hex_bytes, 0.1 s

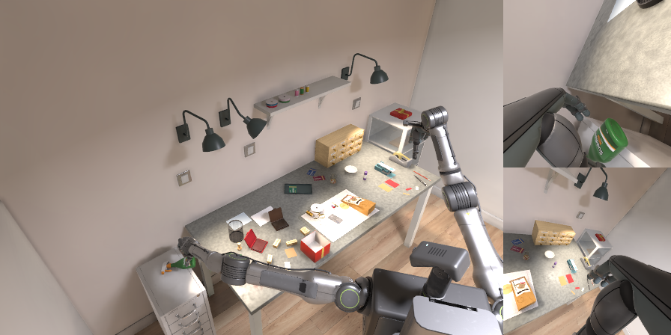R 702 841 1253, 0 100 0, 29 0 96, 114, tips 18 -13 147, 25 124 148, 5 125 149, -15 125 145, -33 123 122. L -423 1376 1117, -35 94 1, 10 5 -99, 87, tips 18 -3 148, 28 -108 149, 7 -109 149, -12 -48 79, -25 -46 71. Camera 2020, -3 59 81, 100 6 0

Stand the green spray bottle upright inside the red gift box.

8047FE8008008008000008008008008008008008008008008008008008008008007FE80289E8008008004DD800800800800800800800800800800800800800800800
